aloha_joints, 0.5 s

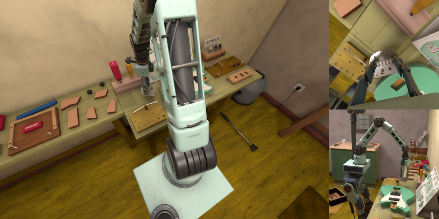R joints 13 31 6 106 -5 42 -62, 506 -68 96, 1 0 -100, 85 -53 1, 59. Torso joints 417. Base. Camera -18 100 669, 48 -27 -84, -49 -87 0
[0.229, 0.546, 0.108, 1.854, -0.079, 0.735, -1.089, 0.43, 0.417, 0.000, 0.000, 0.000]

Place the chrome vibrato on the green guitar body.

[0.563, 0.530, 0.209, 1.903, -0.162, 0.723, -1.748, 0.36, 0.418, 0.000, 0.000, 0.000]
